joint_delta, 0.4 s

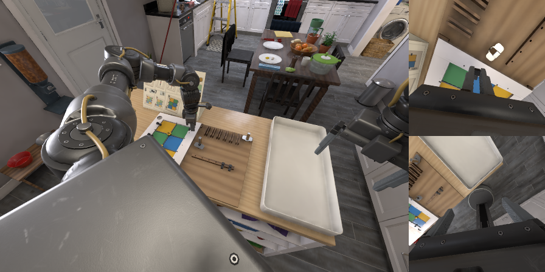R joints 144 -4 -133 106 -31 41 -159, 456 -25 1305, 0 0 -100, 0 -100 0, 110. L joints 80 68 -103 91 -67 -4 -111, 443 530 996, 0 0 -100, -70 -72 0, 13. Torso joints 925. Base. Head 48 50. Camera 101 58 1616, 43 48 -77, 74 -67 0

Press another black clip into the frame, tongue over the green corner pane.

L475494474399555533265487 B500500500 E499500
